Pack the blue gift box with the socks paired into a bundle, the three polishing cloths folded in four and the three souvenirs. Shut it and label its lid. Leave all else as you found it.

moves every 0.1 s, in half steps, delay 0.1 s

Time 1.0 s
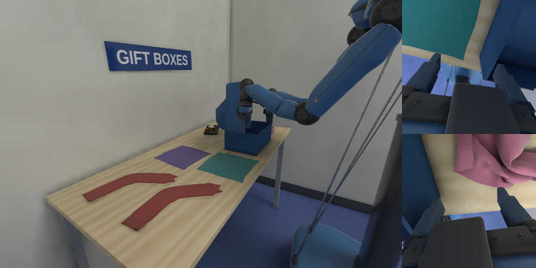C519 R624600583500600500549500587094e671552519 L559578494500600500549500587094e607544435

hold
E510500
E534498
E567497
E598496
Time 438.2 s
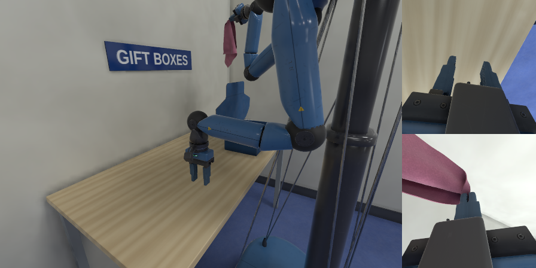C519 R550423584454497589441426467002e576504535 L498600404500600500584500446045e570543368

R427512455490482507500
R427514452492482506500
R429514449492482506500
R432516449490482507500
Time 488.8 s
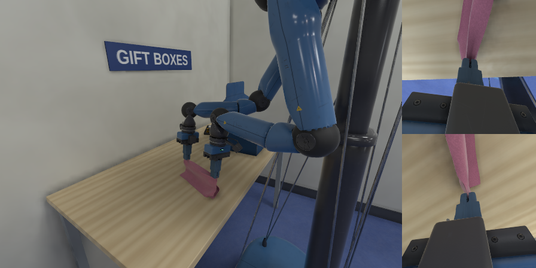C519 R482601454488599492420485442002e569536464 L513601412488599491580515558002e567540353

R539534529496500504500 L542534529496500504500
R540536530496500507500 L542536531497500503500
R543538533496500507500 L543536533497500503500
R545538534497500506500 L545536531496500504500
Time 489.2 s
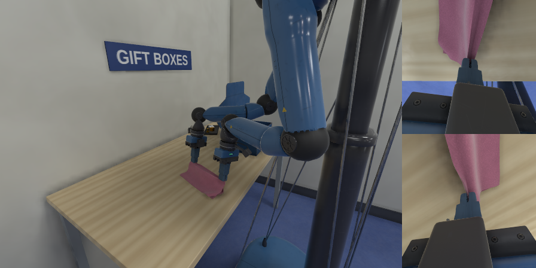C519 R491608460484598488421480442002e579540467 L521608418484598489579520557002e559541351

R542534531497500506500 L542534531496500504500
R537532527497500506500 L539532529496500504500
R527524521496500507500 L530524520496500504500
R517514514496500504510 L520514514499500504510
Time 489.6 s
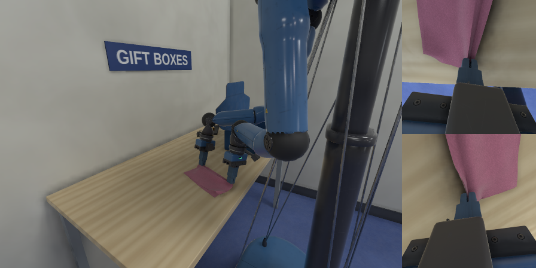C519 R500616467480597486422476443002e590543468 L531616425480597485579525557002e551543355

R510506507497500503508 L510506507499498501508
R506502503499500501518 L504502504500498500518
R503500503 L503500503500500500500
R504498504500500500518 L504498501500500500520
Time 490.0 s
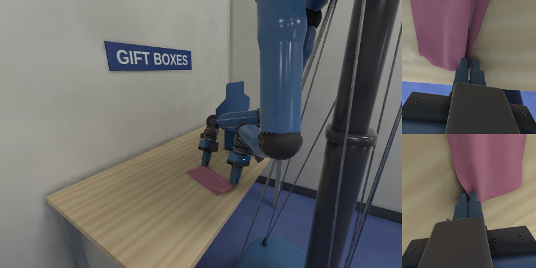C519 R503618469478596484422472444012e593544469 L533618427478596484578527557010e549544358

R507498504 L507498504
R509498505500500500528 L509496505500500500512
R509496505 L507496507
R509494505501500499518 L507494507
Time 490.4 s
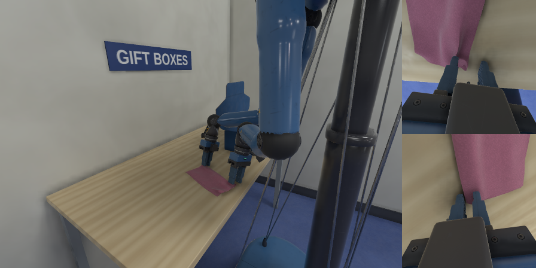C519 R504618470477596484422472444023e594544469 L535617428478596484578527557040e549544359

R510486507503500497500 L510488507501500496500
R510478510506500494500 L512480508504502493500
R512472508505500491500 L512470508505500491500
R510466507505500491503 L512466508504500493504
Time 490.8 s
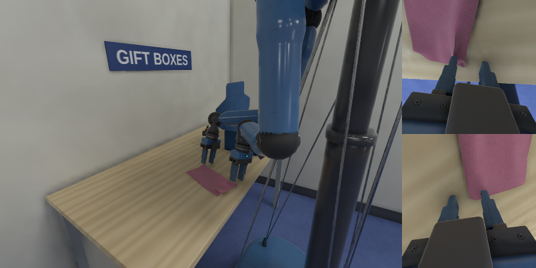C519 R506615472480597486422475443041e596545469 L537615429480597486579525557040e549544359

R510468507504500493500 L510468507506500494500
R509474505504500493500 L509474505506500494500
R506486503504500496500 L504484504
R501494501 L501494501500500497500
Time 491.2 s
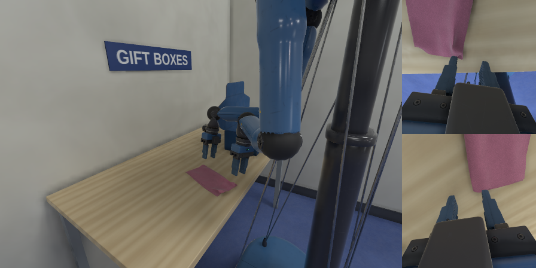C519 R508608473485598489420482442044e596545469 L539608431485598490580518558044e549543357

hold
R500500500
hold
hold
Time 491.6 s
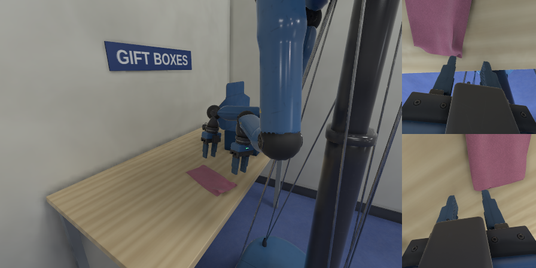C519 R508607473486598490420483442044e596545469 L539607431486599490580517558044e549543357

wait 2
R501500501 L501500501
R504498501 L504498501
L504498501
hold
R500500500
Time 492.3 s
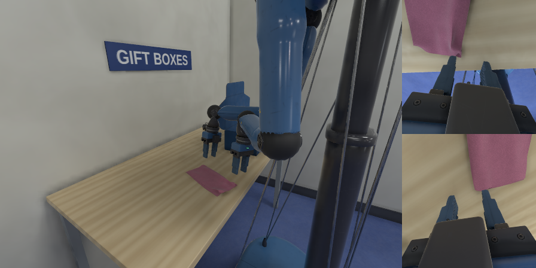C519 R509607474486598490420483442044e596545468 L540607431486598490580517558044e549543357

hold
R501500499500502500500 L496500499501504499500
R504496493500516497500 L481498493504516498500
R507494487501528496500 L466494487504528498500
